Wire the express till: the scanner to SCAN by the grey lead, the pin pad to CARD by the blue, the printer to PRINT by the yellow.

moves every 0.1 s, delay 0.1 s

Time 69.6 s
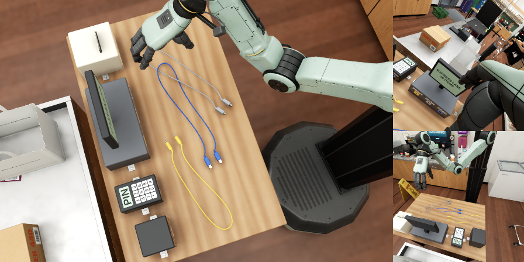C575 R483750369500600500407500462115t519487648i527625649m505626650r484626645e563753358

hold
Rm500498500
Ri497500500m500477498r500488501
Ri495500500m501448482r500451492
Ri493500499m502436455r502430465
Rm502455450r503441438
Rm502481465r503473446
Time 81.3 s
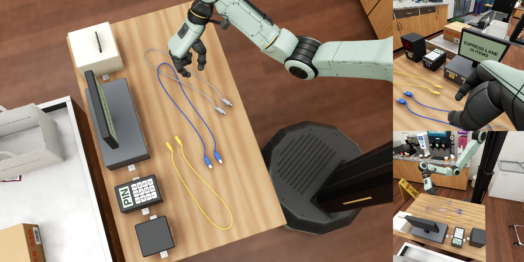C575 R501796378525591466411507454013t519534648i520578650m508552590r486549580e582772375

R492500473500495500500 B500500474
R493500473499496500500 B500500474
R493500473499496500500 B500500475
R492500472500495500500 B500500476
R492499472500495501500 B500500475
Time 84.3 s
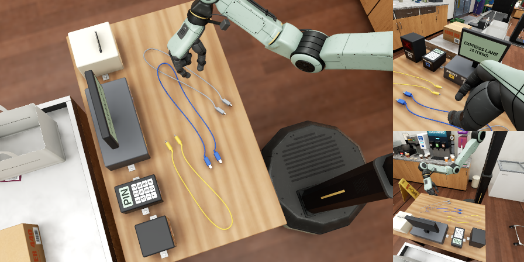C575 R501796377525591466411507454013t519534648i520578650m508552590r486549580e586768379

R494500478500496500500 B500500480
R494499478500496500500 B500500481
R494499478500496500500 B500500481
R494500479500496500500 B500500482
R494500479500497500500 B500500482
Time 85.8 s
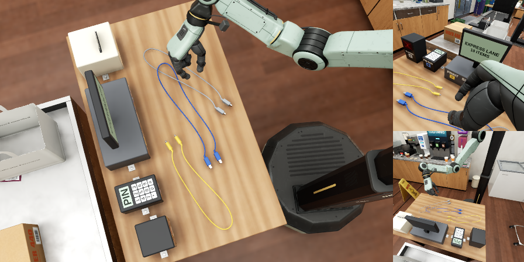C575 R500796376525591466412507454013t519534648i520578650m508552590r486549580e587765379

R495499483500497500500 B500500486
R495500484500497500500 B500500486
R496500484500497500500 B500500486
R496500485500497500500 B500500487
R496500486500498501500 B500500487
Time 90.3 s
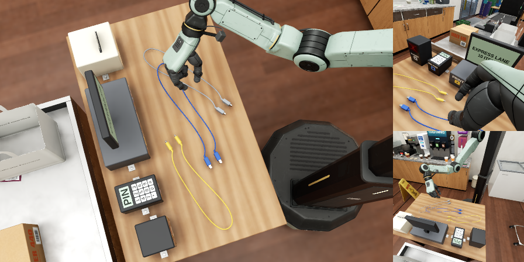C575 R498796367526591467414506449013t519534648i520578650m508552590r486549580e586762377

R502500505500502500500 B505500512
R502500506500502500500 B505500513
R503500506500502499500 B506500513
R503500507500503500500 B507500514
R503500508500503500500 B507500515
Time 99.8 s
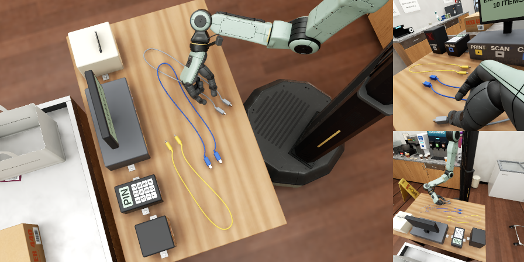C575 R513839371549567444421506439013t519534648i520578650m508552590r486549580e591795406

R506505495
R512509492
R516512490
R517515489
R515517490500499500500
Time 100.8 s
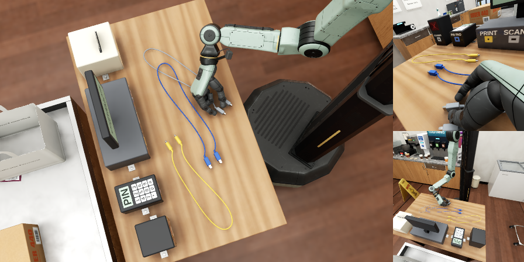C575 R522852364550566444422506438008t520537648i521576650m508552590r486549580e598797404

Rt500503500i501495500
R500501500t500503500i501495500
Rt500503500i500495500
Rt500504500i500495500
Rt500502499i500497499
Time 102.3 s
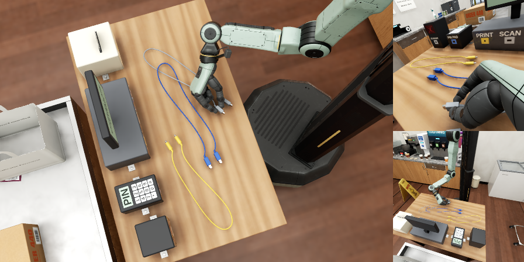C575 R521847364550563441419511443000t520541648i522569650m508552580r486550572e599797403

R484486495497518479500
R481489494497521476500t500507498i501493498m500501498r500501498
R479491495497522475500t501508498i501492497m500501498r500501498
R478492495497522475500t501510497i501491497
R478493496497522475500t501511497i502490497m500500498
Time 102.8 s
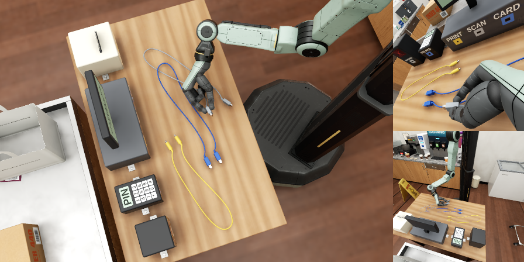C575 R511839361546538419415545473000t520541648i522568650m508554577r486551569e596796404

R477494496497523475500t501512496i502489496r500500499
R476496497497523475500
R475497498497522475500
R475498498497522475500
R475499499498523475500
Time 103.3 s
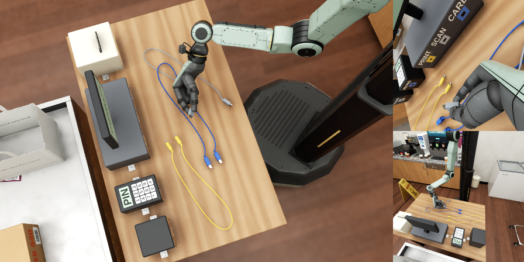C575 R497836358520515403440580500000t520542648i522568650m508554576r486552568e592795404

R476500500498523475500
R476501501497523475500
R476503501497522474500
R476504502497522474500
R477505503498522475500
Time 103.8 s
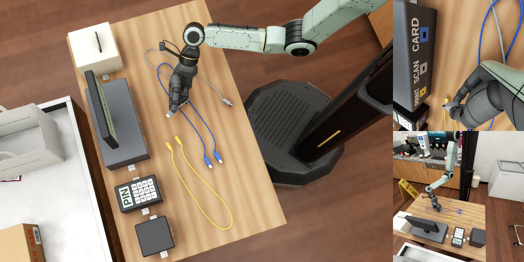C575 R481836359482508402487599510000t520542648i522568650m508554576r486552568e586794403

R478506504498521476500
R479508503498519479500
R480509501498515483500
R483510499499510488500
R486510498500506493500
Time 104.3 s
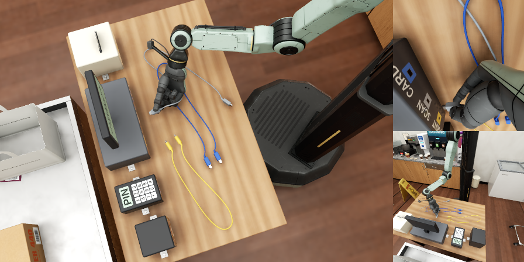C575 R469841361455515412528596502000t520542648i522568650m508554576r486552568e576790403

R491508498t501509498i501490497
R495505499500501500500t501508498i501491497
R498502499t501507499i501492498
Rt501505499i501495499
R500500500m500500501r500500501
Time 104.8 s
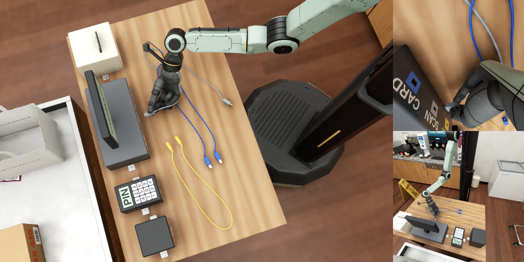C575 R465844360452517414531595501000t519541649i522568650m508554576r486552568e571788403

Rt500506498i501493498m500500502r500499502
hold
R498501499499500500500
R495501497498500500500
R493501497497500501500
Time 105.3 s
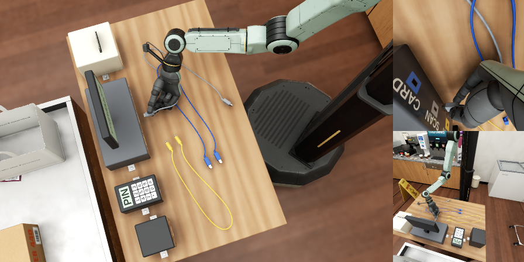C575 R464844360452516414531595500001t519541648i522568650m508554578r486551569e570788403

R493501497
R494500497
R495500498
R495500499
R496500499
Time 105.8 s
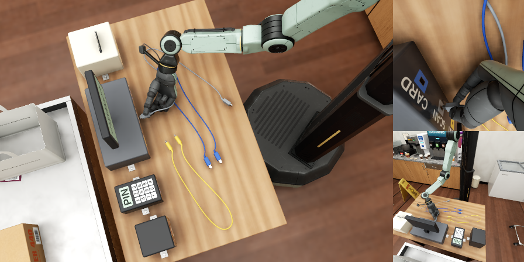C575 R461845358452513413531595498001t519541648i522568650m508554578r486551569e566786403

R497499499
R497499500
R498499499t501508498i501492497
R498499497t502509498i502491497r500501499
Rt502510498i502490497m500500499
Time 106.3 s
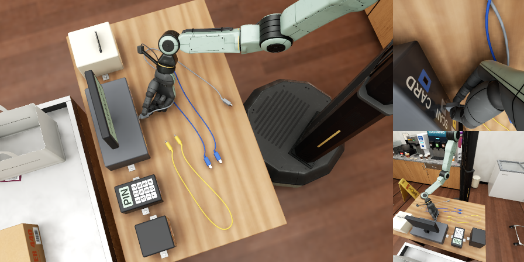C575 R460844358452514413531595498000t519542648i522568650m508554578r486551569e565785403

R497500499t502511497i502488496
Rt502512497i502487496m500500498r500500499
Rt502512496i502486495
R497500499500501500500
hold
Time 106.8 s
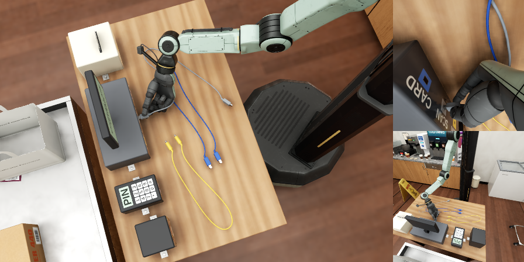C575 R459844358452514414531595498000t518543648i522568650m508554576r486551568e564785402

hold
R497499499499500499500
R496499499498500497500t504523492i504476490m500500501r500500501
R493498498498501496500t506536484i507464481m500500502
R491497496498501497500t507540480i507459476m500500501
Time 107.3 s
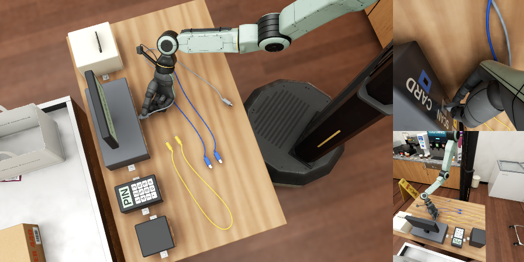C575 R459844358452513414534594496000t517544648i525568650m508554576r486551568e563784403

R490496495498501497500i505459476r500500499
R490494493498500497500m500500499
R490493494498500497500
R489492495498501498500t515535483i507458476
R489492498
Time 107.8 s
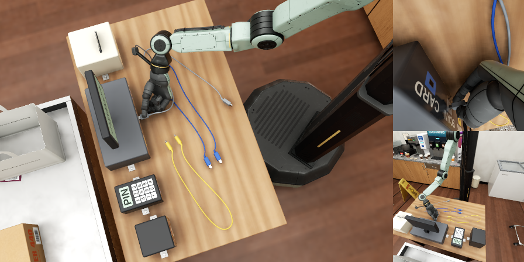C575 R456844357452515414541591492000t507550644i523568650m508554576r486551568e557780403

R488492499499500501500
R488493498
R489494496
R490493494t518528486i508454475m500500499
R492493494
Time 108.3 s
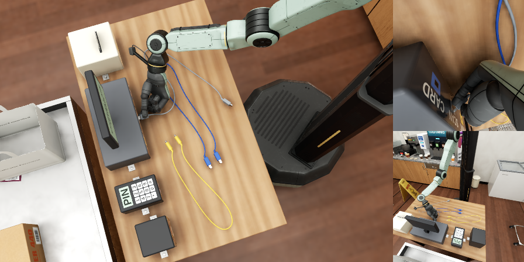C575 R455845357452515413543590492000t501558641i524560648m508554576r486551568e553777403

Rt521522490i506471482
R488490498t516513495i504482488
Rt512508498i503488492m500497501
Rt511504500i502490494m500497502r500500501
Rt510501502i501494496m500497502r500500502
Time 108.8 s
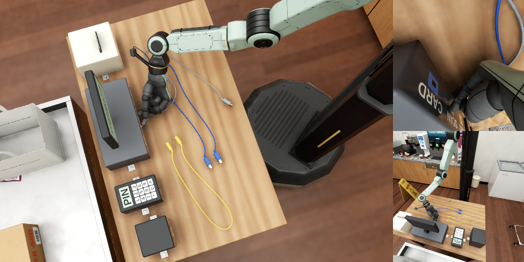C575 R455845356452515413543590492000t511567638i525548644m508556576r486551568e553778403

Rt510497503i501497498m500497503r500499502
R488492498500501504500t510493505i500501501m500497504r500499503
R487494500501500505500t509495503i499499499
Rt508497502i499496498m500499504r500499502
Rt508491505i500503501m500500498r500501497
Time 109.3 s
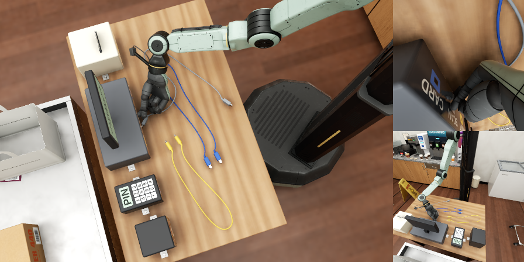C575 R455844356452514413540591493000t511563641i524552646m508554578r486550571e554778403

R490494498500501502500t507484507i500510504m500501497r500501497
Rt507484506m500499500r500501498
Rt506486505i500509504m500499503r500499502
Ri501507503m500499504r500499503
R498502499500500500500t506489503m500499503r500499503
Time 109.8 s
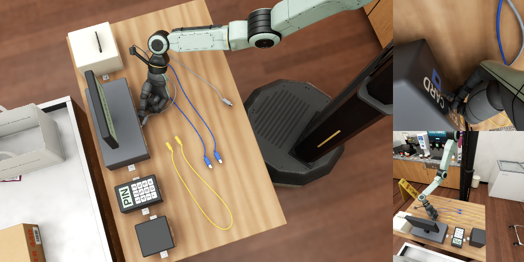C575 R454843357452514413539592493000t511557643i525555648m508553579r487550570e554778403

Rt505490503i501507503m500499502
Rr500500501
Ri501509504m500500501r500500501
hold
R496500500t504494502i502508503
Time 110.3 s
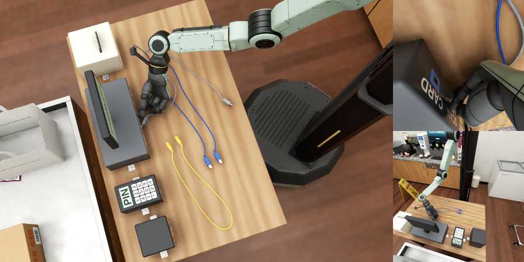C575 R455844356453514413539592493000t512554643i526553648m508552582r487550573e555779403

R498500501
R501498502t503494502i502508503m500500501
R506496504501500501500t503490503i502512504m500500503r500499502
R511493505503499502500t502484503i501518505m500500506r500499505
R514489506506497505500t501484502i498521503m500500507r500499506
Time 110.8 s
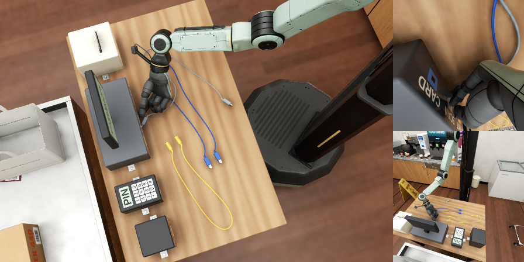C575 R457843357453515413538592495000t514546646i528563651m508552584r487549574e558781403

R512485506509494510500t502488501i497516500
R508484505514491515500t502495501i497510499
R503485504518490518500t502499501i498505498r500500501
R500486504520489520500t502500501i498500499
R500488504521488522500i498498499
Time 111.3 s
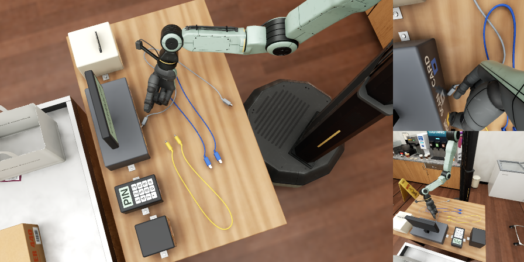C575 R462835360460527412514596524016t517532648i525581652m508552590r487548580e569788401

R500491503521488522500t501501500i497498499
R500493503521488522500t501501500
R500496503522488522500
R501499503521488521500
R501502503521488521500t501500500i499500499
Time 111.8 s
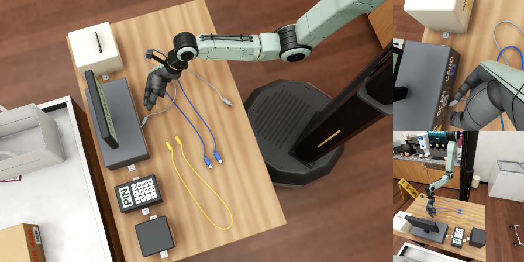C575 R462832363465548420467574559014t518533648i521579651m508552590r487548580e580792398

R501504502521489522500
R501507502521489522500
R502509503520489521500
R502511502518490519500
R502511502515492516500
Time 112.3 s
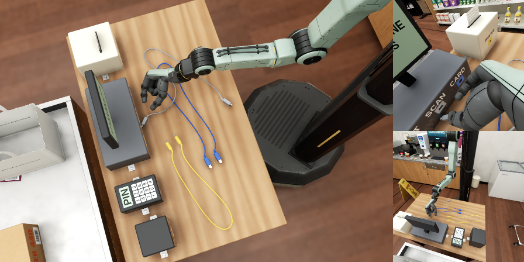C575 R462836365460564435432527568013t519533648i521579650m508552590r487548580e592796397

R501508501510494511500
R501505500506496507500
hold
R500501500501500501500
hold
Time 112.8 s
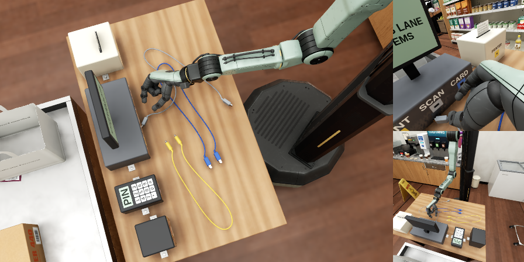C575 R463839365455567441424506564013t519533648i521579650m508552590r487548580e598797398

hold
R499502497t500501500i500499500
R497505493
R495509487499500500500t501505499i501495499m500500498r500500498
R494513482t500501500i500499500m499500500r500499500
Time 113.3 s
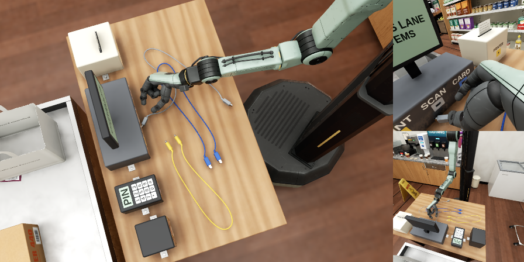C575 R462841363455567441424506565012t519534648i521578650m508552590r487549580e597796397

R494515482500499500500t500502500i500497500m499500500r500500499
R494516485500499500500t500498501i500502501m500500501r500500501
R496516490t500501500i500499500
R499516495t500500501
R500512499t500504500i500495500
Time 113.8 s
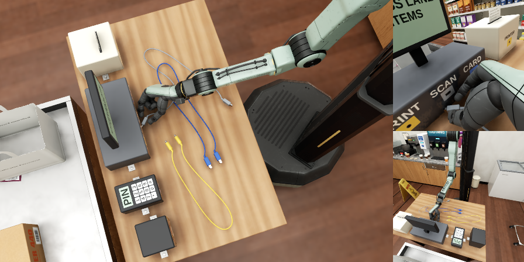C575 R459849355456567440423506564010t519536648i521576650m508552590r487548580e591795394

R500507500t500504500
R500503500t500505500i500496500
Rt500504500i501495500
Rt500504500i501495500
Rt500504500i500497500
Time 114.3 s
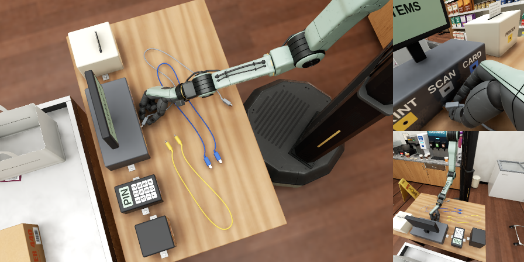C575 R458852355456566440423506564001t520541649i522570650m508552590r487548580e590795394

Rt500504499i500496499m500500499
Rt500508497i501492497m500500496r500500497
Rt501512495i502487495r500500496
Rt501510496i502490496m500500496
Rt500505499i500496499m500500496r500500497
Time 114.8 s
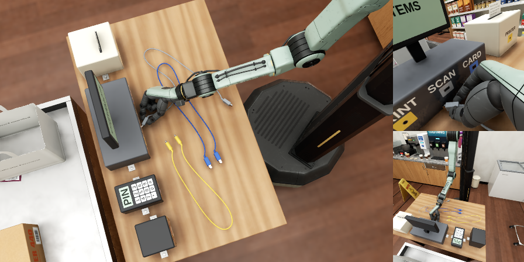C575 R459852355456567440423506564000t520542648i522568650m508553586r487548576e590795394

R502499501m500500496r500500497
R504497502m500500496r500500497
R508493503i501496498m500500496r500501497
R511488504499501499500
R515485505496502497500
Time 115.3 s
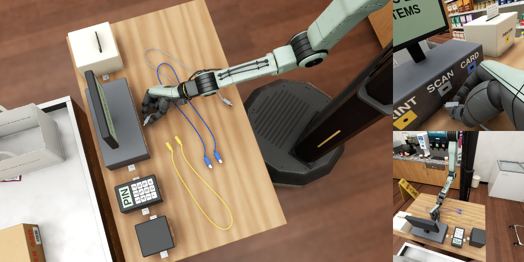C575 R461850356456567440423507564000t520542649i522569650m508553580r487549572e592795395

R518484507492504494500r500501498
R519484509488506489500t501506498i501494498m500501499
R519484509484508485500t501507498i501493498m500501498r500501498
R518486508480510481500t501508498i501492498r500501498
R515489507478512479500t501509497i501490497m500500498r500501498
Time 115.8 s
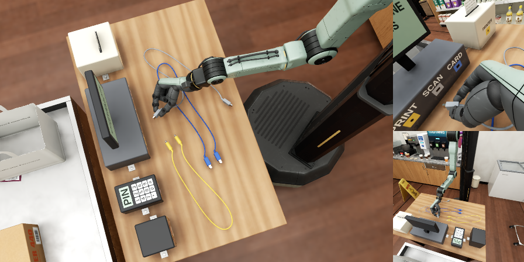C575 R472841360460560431435535568000t520542648i522569650m508554578r487550569e601797398

R511492506478512479500t501511497i501489497
R507495505478512479500t501511496i502489496
R503497504478512479500
R499501502478512478500
R495504501477512478500
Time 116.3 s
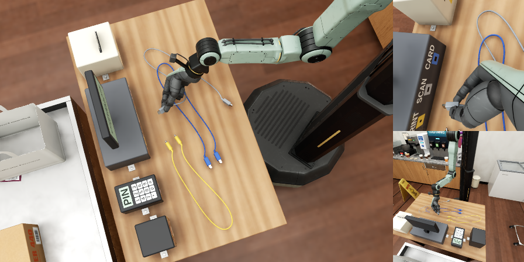C575 R477838362462542418473580554000t520542648i522568650m508554576r486551568e597797399

R491506499478511479500
R487508498478511479500
R484510497479512479500
R483511497481511482500
R485510497484509485500
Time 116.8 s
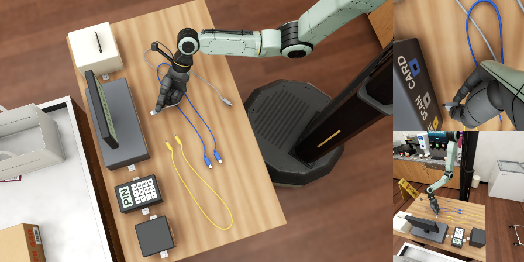C575 R470841360455521413516597515000t520542648i522568650m508554576r486551568e582793401

R489508498489506489500
R492505498494503493500
R496502499497502497500t501509497i501491497
Rt500505499i500495499
R501500500t500504499i500496499
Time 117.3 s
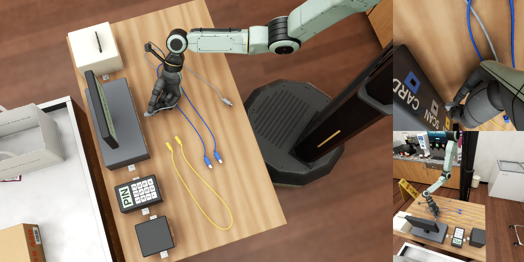C575 R465844360450514415531595497000t520542648i522568650m508554576r486551568e572789403

Rm500500501r500500501
R500500499m500500502r500500502
R497501498500498501500
R493502497499496502500
R492502497499497503500
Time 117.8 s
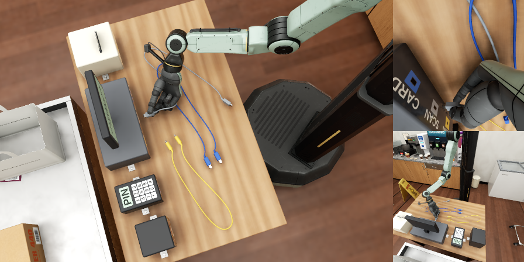C575 R464844359451513414530595498000t520542648i522569650m508554578r486551569e571788403

R493501498499498502500
R494500498
R495500498
R496500498
R496500499
